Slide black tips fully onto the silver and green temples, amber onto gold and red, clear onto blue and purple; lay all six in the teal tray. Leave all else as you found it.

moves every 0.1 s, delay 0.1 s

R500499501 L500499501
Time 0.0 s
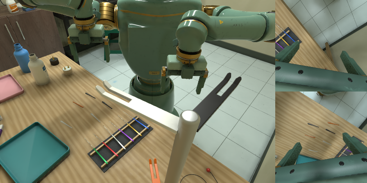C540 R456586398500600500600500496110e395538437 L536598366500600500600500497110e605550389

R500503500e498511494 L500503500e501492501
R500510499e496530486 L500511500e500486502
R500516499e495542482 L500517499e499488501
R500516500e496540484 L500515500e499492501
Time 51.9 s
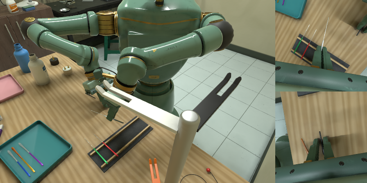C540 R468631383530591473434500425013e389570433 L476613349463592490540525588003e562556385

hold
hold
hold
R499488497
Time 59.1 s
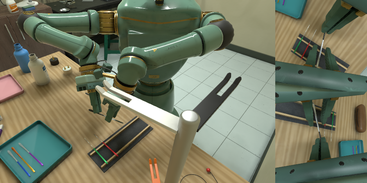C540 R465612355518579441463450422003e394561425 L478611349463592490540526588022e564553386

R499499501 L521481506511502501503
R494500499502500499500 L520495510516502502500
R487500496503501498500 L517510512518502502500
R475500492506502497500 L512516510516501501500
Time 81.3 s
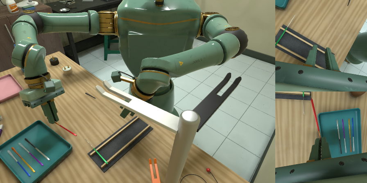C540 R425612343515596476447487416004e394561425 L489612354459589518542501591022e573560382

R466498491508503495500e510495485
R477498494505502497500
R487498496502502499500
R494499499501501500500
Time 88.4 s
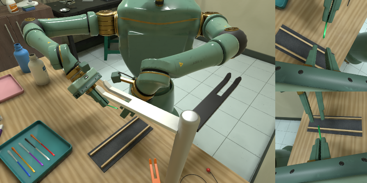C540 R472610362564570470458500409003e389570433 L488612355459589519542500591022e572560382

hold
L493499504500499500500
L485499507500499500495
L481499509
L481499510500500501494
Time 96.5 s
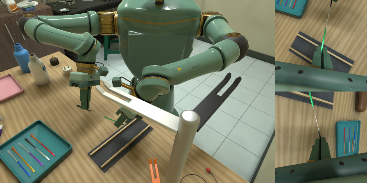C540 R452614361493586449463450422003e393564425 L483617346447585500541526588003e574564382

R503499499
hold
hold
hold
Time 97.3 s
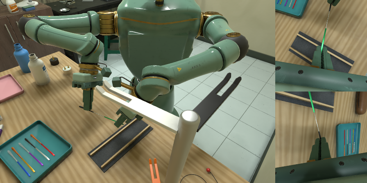C540 R456614359492586449463450422003e396563421 L483617346447585500541526588003e574564382

R517499492
R518499491e511495484
R517499492e512495485 L498499502
R517499493e510498487
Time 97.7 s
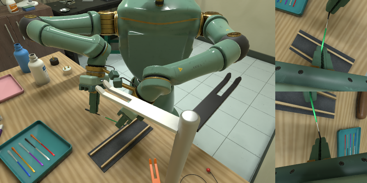C540 R463614356491586449463450422003e402561414 L484617345447585499541526588003e575564382

R513499494e508499490
R510499495e506498493
R507499497
hold
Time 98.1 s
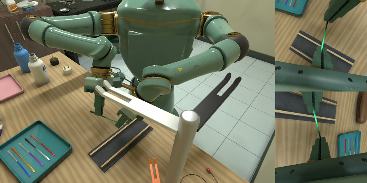C540 R466614354491586449463450422003e405560411 L484617345447585499541526588003e575564382

hold
hold
R501498501
R498498502
R497499503
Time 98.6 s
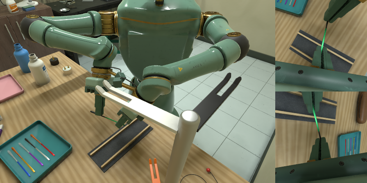C540 R466614354491586449463450422003e404560411 L483617345447585499541526588003e575564382

R496499503
hold
hold
hold
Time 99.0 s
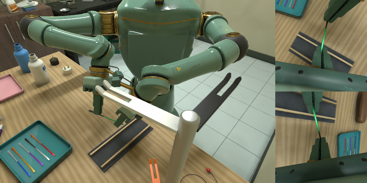C540 R465614355493586449463450422003e403561413 L482617346447585500541526588003e574564382

L501499500500500500519
hold
hold
hold
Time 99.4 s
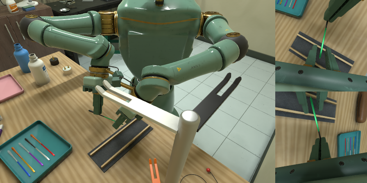C540 R465614355493586449463450422003e403561413 L483617346447585500541526588022e574564382

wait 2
L507493499
L514486498
L517483497
R499499501 L516485498
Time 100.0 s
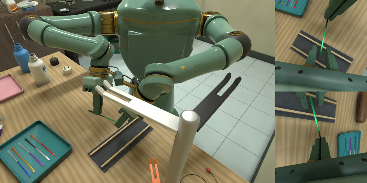C540 R465614355493586449463450422003e403561413 L486613345447585500540526588022e579562382

R493500499502500499500 L509491499
R485499497504501498500 L503496500
R471499495508503496500
R458499492511504494500
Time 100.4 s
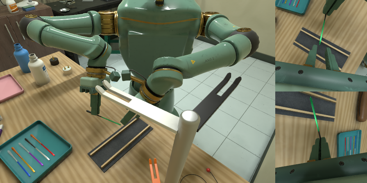C540 R460614354494588453461454420003e399562416 L490610344447585500541526588022e581561382

R448499490513505492500
R443498489514506492500
R442497489515506492500
R443497489514506491500
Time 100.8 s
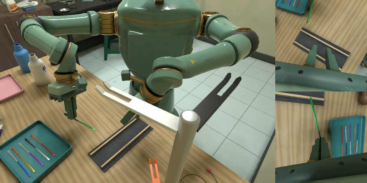C540 R438613349501596472451476416003e395564423 L490610344447585500541526588022e581561382

R449497490512505492500
R457497491510504494500
R471497494507503496500
R483498497504502498500
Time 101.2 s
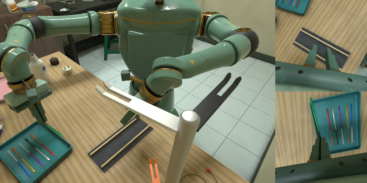C540 R418612344512599489444497417003e396563421 L489610344447585500541526588022e581561382

R493499499502501500500
hold
hold
hold
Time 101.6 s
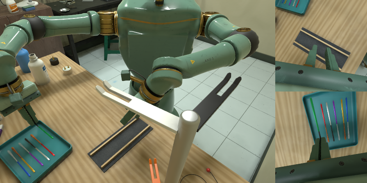C540 R415612343512599491443500418003e397563419 L490610344447585500541526588022e581561382

R500510501
R500522501
R500531501500499500500
R500534501
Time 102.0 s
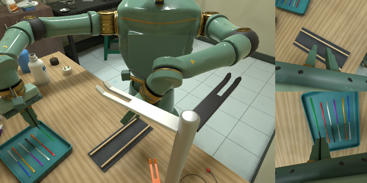C540 R415618343512599491443500418003e397566419 L490610344447585500541526588022e581561382

R500529502
R500520501500500500510
R500510501500500500509
hold
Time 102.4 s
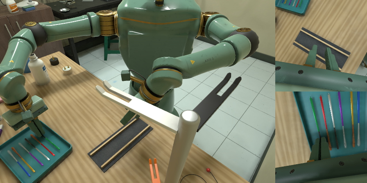C540 R415630343512599492443500417013e397570419 L490610344447585500541526588022e581561382

hold
hold
hold
R500487500
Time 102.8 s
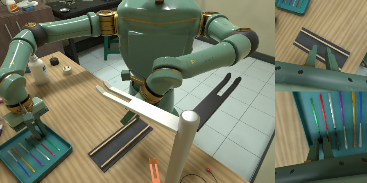C540 R415630343512599492444500417012e397570419 L490610344447585500541526588022e581561382

R500473500500500500532
R500460501
R501455501500500500536
R501460500
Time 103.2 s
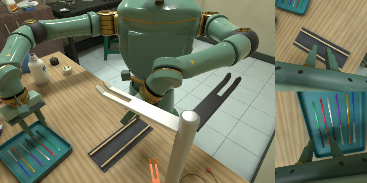C540 R415618343512599492443500418058e397564420 L490610344447585500541526588022e581561382

R500471500
R500485501
R500495501
hold
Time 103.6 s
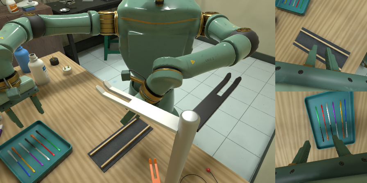C540 R415607343512599492444500417060e398561419 L490610344447585500541526588022e581561382

hold
hold
hold
hold
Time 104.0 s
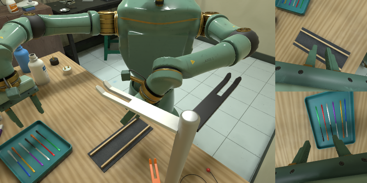C540 R415607343512599492444500417060e398561419 L490610344447585500541526588022e581561382

hold
hold
hold
hold
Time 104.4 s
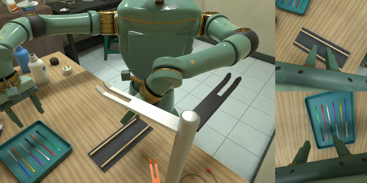C540 R415607343512599492444500417060e398561419 L490610344447585500541526588022e581561382

done
